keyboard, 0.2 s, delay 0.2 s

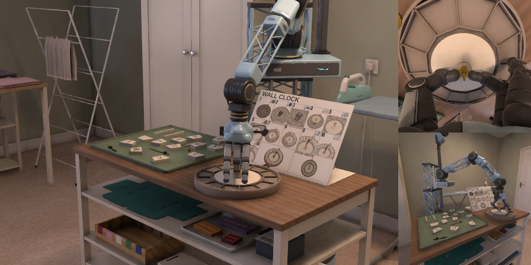R 133 652 1915, -1 100 -4, -14 -4 -99, 16, tips 0 -22 158, 30 100 174, 0 17 160, -30 102 173. Base. Camera 708, 0 26 97, 100 0 0

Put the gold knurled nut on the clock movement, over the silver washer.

> a1 e19 x15 ring 0 -3 1
